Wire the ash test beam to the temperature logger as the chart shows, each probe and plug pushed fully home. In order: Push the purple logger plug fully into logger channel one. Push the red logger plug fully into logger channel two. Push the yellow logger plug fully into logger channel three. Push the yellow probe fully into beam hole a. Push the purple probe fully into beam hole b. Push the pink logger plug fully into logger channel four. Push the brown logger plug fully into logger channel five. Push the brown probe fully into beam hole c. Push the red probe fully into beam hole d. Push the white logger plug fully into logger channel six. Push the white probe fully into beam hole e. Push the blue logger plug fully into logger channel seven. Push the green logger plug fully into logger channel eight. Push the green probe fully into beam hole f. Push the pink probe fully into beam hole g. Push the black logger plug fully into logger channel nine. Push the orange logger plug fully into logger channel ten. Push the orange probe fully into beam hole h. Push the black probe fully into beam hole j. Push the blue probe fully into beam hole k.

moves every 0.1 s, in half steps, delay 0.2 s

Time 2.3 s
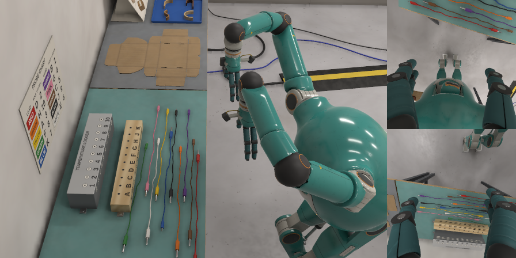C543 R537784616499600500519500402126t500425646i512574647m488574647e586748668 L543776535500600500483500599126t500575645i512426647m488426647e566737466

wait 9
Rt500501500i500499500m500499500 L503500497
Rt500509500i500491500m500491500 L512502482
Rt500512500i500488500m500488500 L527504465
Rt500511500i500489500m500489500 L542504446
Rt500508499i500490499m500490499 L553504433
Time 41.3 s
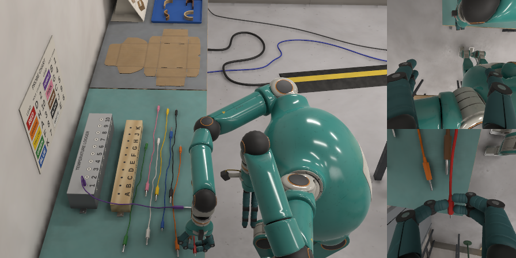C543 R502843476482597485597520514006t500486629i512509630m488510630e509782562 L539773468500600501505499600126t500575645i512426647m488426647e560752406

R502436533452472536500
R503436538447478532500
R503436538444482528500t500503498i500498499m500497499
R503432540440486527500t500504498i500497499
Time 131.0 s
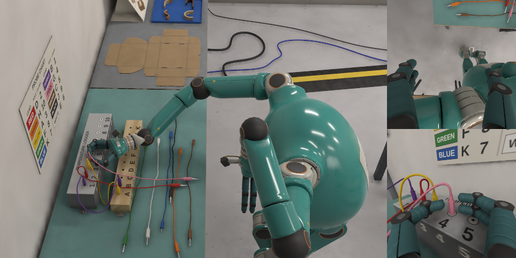C543 R403831567412499453453500588022t500480629i512519631m488519630e510801637 L540773480500600501505499600126t500575645i512426647m488426647e560752419

R565466536508488494500
R580454544513480489500
R593458549519472480500
R603466552525464473500
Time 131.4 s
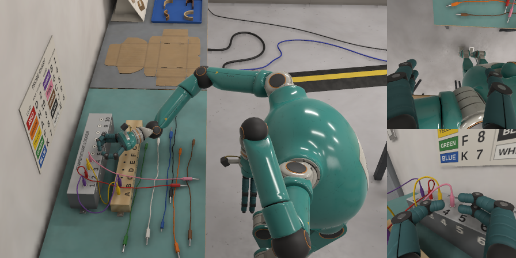C543 R415825574415503448448498585022t500480629i512519630m488518630e516791654 L540773481500600501505499600126t500575645i512426647m488426647e560752419

R611482552532462469500
R616494555537462466500
R619500553540460462500
R619504553544462461500
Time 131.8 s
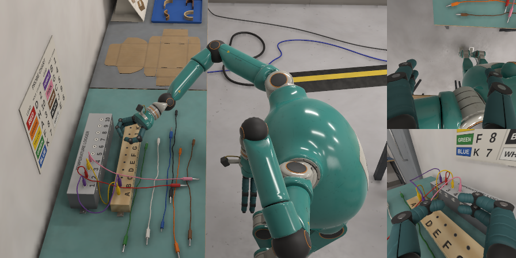C543 R438820585433531432428495569022t500480629i512519630m488518630e532774672 L540773481500600501505499600126t500575645i512426647m488426647e560752419

R617506553548464464500
R615506551551466467500
R612510548557468470500
R610514547561472476500
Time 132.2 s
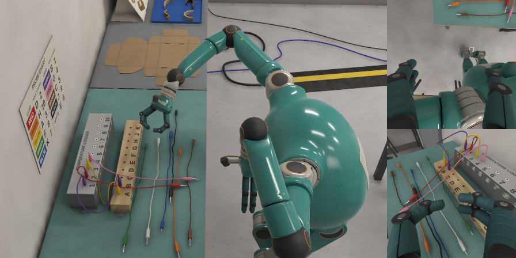C543 R465822596464567435411498546022t500480629i512519630m488518630e544765679 L540773481500600501505499600126t500575645i512426647m488426647e560752419

R601526543564474481500
R590542538563478485500
R569564531557482485500
R552580523549488485500e448504469
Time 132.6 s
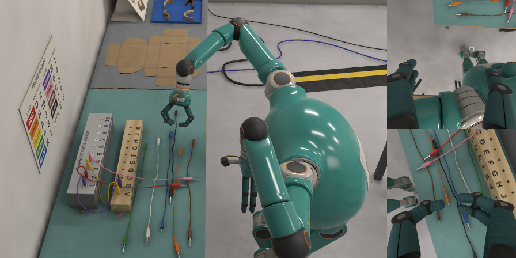C543 R489827606488594467404497526022t500480629i512519630m488518630e546759678 L540773481500600501505499600126t500575645i512426647m488426647e560752419

R537578515538492489500
R524560510525496492500
R513534505
R505512503
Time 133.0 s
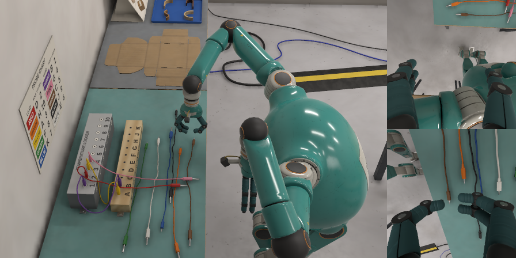C543 R499843611498600497402499517022t500480629i512519630m488518630e536762673 L540773480500600501505499600126t500575645i512426647m488426647e560752419

hold
hold
hold
R500522500500498500500
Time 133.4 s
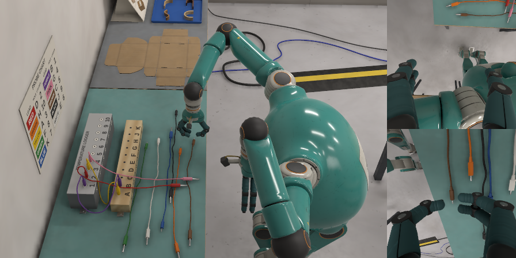C543 R501845611500600500402500517022t500480629i512519630m488518630e536762673 L540773481500600501505499600126t500575645i512426647m488426647e560752419

R501544502500496500500
R501556502500496500500
R501554502
R502544500500498500500
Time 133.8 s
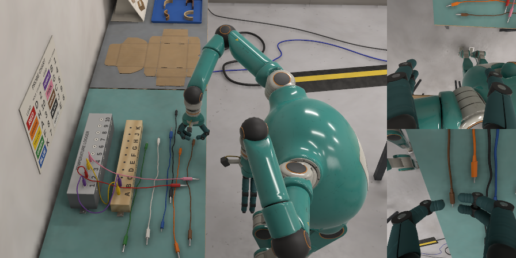C543 R501853612500600500401500515022t500480629i512519630m488518630e534766672 L540773481500600501505499600126t500575645i512426647m488426647e560752419

R502526500
R500512500
hold
hold
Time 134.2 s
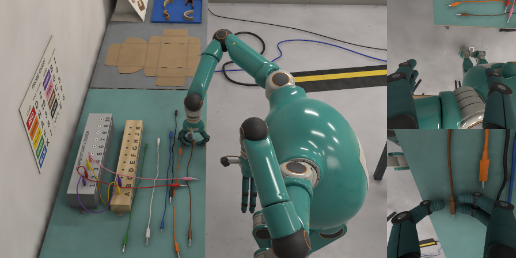C543 R501860612500600500401500515022t500480629i512519630m488518630e532770672 L540773481500600501505499600126t500575645i512426647m488426647e560752419

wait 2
Rt500505500i500495500m500495500
hold
R500502500i500495500m500495500
Rt500503500i500495500m500495500
Rt500503500i500495500m500495500
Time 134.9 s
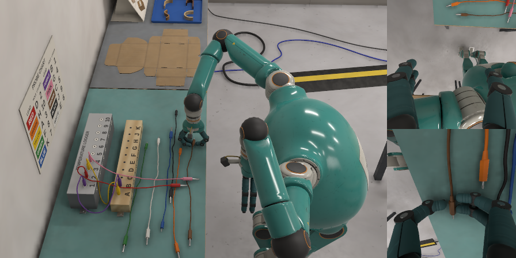C543 R501860612500600500401500514013t500484629i512514630m488514630e532770672 L540773481500600501505499600126t500575645i512426647m488426647e560752419

Ri500495500m500495500
Rt500504500i500495500m500498500
Rt500498500i500498500m500501500
Rt500503498i500498499m500497499
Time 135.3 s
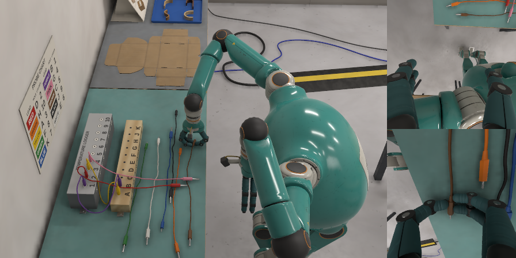C543 R501860612500600500401500515007t500486630i512510631m488510631e532770672 L540773481500600501505499600126t500575645i512426647m488426647e560752419

Ri500498499
Rt500504498i500497498m500496498
Ri500498499m500497499
hold
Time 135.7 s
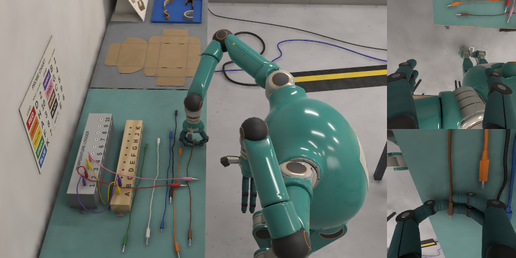C543 R501860612500600500401500514006t500487629i512509630m488510630e532770672 L540773481500600501505499600126t500575645i512426647m488426647e560752419

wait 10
R500500500
R498492500
R496478499
R492454500e508470500
R491434502
